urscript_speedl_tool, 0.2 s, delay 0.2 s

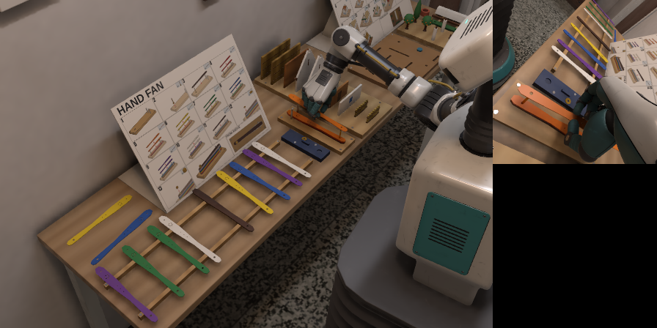R 205 1019 1187, -5 100 4, -66 0 -75, 2, tips 18 34 106, 18 57 108, 6 44 70, -10 41 62, -22 39 56. Base. Camera 1866, 0 72 70, 100 0 0

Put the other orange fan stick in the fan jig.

speedl(in_tool([0.005, -0.002, 0.017, 0.00, 0.03, 0.00]), a=5)
rq_move(255)
set_thumb([0.000, 0.000, 0.000])
set_index([0.000, 0.000, 0.000])
set_middle([0.000, 0.000, 0.000])
set_ring([0.000, 0.000, 0.000])
set_little([0.000, 0.000, 0.000])
set_base([0.000, 0.000, 0.00])
